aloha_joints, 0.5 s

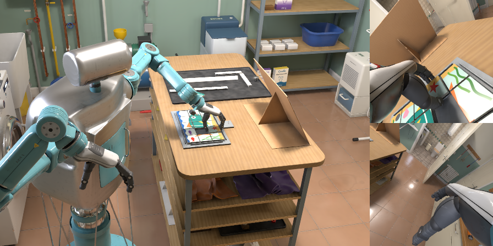R joints -2 91 65 113 110 -99 9, 360 -400 363, 0 0 -100, 92 38 0, 96, tips 15 -12 123, 21 106 124, 4 106 125. L joints 88 104 -104 129 28 -54 84, 394 497 30, 9 6 -99, -84 -52 -11, 50, tips 15 -15 125, 23 -80 126, 6 -80 125. Torso joints 241. Base. Camera 823 -1108 1050, -29 81 -52, 94 35 2
[1.542, 1.814, -1.813, 2.260, 0.491, -0.940, 1.464, 0.52, 0.015, -0.015, 0.125, 0.023, -0.080, 0.126, 0.006, -0.080, 0.125, -0.040, 1.596, 1.132, 1.969, 1.919, -1.736, 0.162, 1.00, 0.015, -0.012, 0.123, 0.021, 0.106, 0.124, 0.004, 0.106, 0.125, 0.241, 0.000, 0.000, 0.000]

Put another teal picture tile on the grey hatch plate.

[1.538, 1.810, -1.820, 2.257, 0.478, -0.936, 1.475, 0.37, 0.017, -0.026, 0.123, 0.023, -0.074, 0.125, 0.006, -0.075, 0.125, -0.040, 1.596, 1.132, 1.969, 1.919, -1.737, 0.162, 1.00, 0.015, -0.012, 0.123, 0.021, 0.106, 0.124, 0.004, 0.106, 0.125, 0.241, 0.000, 0.000, 0.000]
